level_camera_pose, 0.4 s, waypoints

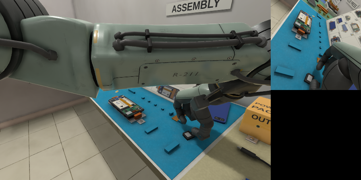R 144 273 309, 8 100 2, -29 0 96, 16, tips 22 32 129, 23 81 131, 8 52 89, -14 48 80. Camera 301, -2 43 90, 100 4 0
R536568327508600502471500596016t500500500i500500500m500500500r500500500

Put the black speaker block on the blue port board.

R536575327508600503470500595016t500499500m500500499
